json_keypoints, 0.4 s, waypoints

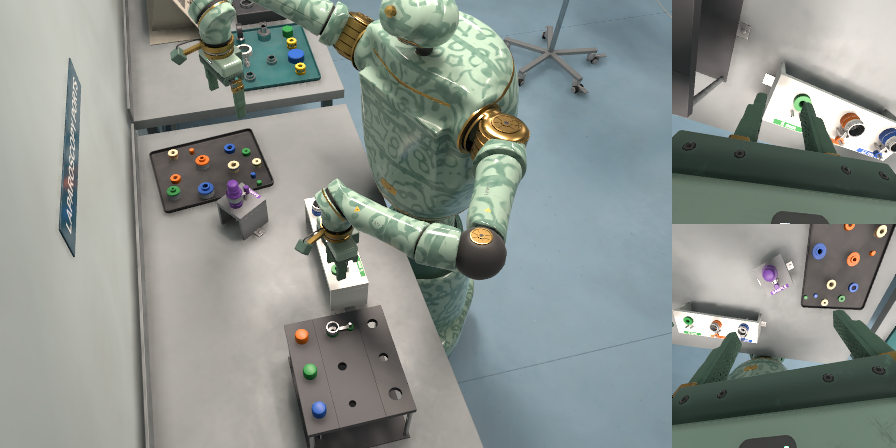R 463 -221 388, 0 0 -100, 0 -100 0, 110. L 443 162 161, 1 -1 -100, -21 -98 1, 41. Base. Camera 920 810 1254, -38 -52 -76, -80 59 0
{"right": {"points": [462.7, -220.6, 508.4, 462.5, -155.6, 388.4, 462.6, -285.6, 388.4]}, "left": {"points": [441.9, 163.4, 280.6, 436.2, 132.6, 160.8, 449.2, 192.3, 160.4]}, "base": [0.0, 0.0, 0.000]}

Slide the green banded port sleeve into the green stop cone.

{"right": {"points": [462.8, -220.5, 508.3, 462.7, -155.5, 388.3, 462.8, -285.5, 388.2]}, "left": {"points": [539.1, 281.1, 315.8, 531.2, 252.2, 195.7, 547.9, 310.9, 196.0]}}
